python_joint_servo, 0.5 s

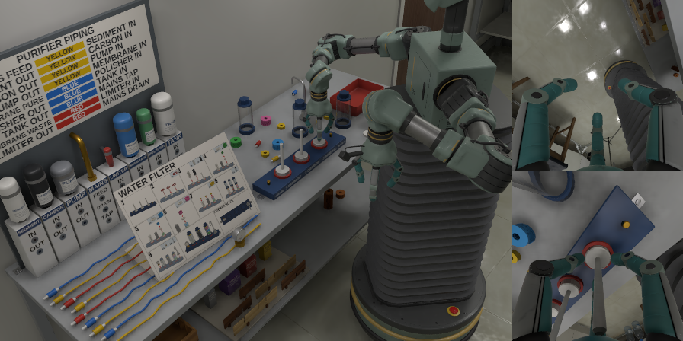R joints 69 44 -78 124 -143 118 75, 395 -184 889, -1 0 -100, -80 60 1, 45, tips 0 -31 147, 27 15 146, -26 15 146. L joints 132 79 -106 115 -126 140 -66, 345 434 1121, 1 0 -100, 64 -77 1, 69, tips 0 43 147, 37 -21 147, -37 -21 147. Torso joints 376. Base. Camera 662 1505 2017, -1 -80 -60, -100 6 -6
right.servo_j([1.204, 0.770, -1.360, 2.165, -2.502, 2.062, 1.302])
right.gripper.move(0.045)
right.move_thumb(0.000, -0.031, 0.147)
right.move_index(0.027, 0.015, 0.146)
right.move_middle(-0.026, 0.015, 0.146)
left.servo_j([2.301, 1.384, -1.849, 2.011, -2.200, 2.442, -1.153])
left.gripper.move(0.069)
left.move_thumb(0.000, 0.043, 0.147)
left.move_index(0.037, -0.021, 0.147)
left.move_middle(-0.037, -0.021, 0.147)
torso.move(0.376)
base.move(0.000, 0.000, 0.000)

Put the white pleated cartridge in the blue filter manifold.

right.servo_j([1.236, 0.772, -1.347, 2.176, -2.481, 2.087, 1.299])
right.gripper.move(0.058)
right.move_thumb(0.000, -0.038, 0.147)
right.move_index(0.033, 0.019, 0.146)
right.move_middle(-0.033, 0.019, 0.147)
left.gripper.move(0.070)
left.move_index(0.037, -0.022, 0.147)
left.move_middle(-0.037, -0.022, 0.147)
